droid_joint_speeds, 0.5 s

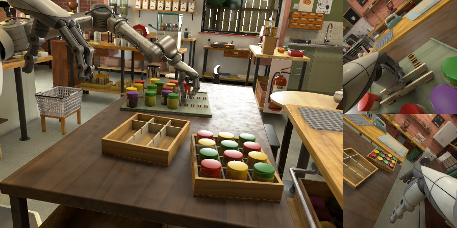R joints 75 73 -35 97 -104 94 -142, 616 -291 253, 0 0 -100, 100 0 0, 104, tips 9 -10 133, 25 112 135, 6 113 135, -11 113 131. L joints 93 73 -108 88 74 -39 56, 775 447 41, 1 1 -100, -99 -13 -1, 10, tips 16 -38 135, 26 -64 135, 7 -64 135, -11 -44 71. Torso joints 580. Base. Camera 938 -800 365, -17 93 -32, 98 20 6

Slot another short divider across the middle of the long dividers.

[0.00, 0.00, 0.00, 0.00, 0.00, 0.00, 0.00, 0.00, 0.000, 0.000, 0.000, 0.000, 0.000, 0.000, 0.000, 0.000, 0.000, 0.000, 0.000, 0.000, 0.00, 0.00, 0.00, 0.00, 0.00, 0.00, 0.00, 1.00, 0.002, -0.012, 0.000, -0.001, 0.011, 0.000, 0.000, 0.005, 0.000, 0.000, 0.000, 0.000, 0.000, 0.000, 0.000, 0.000]
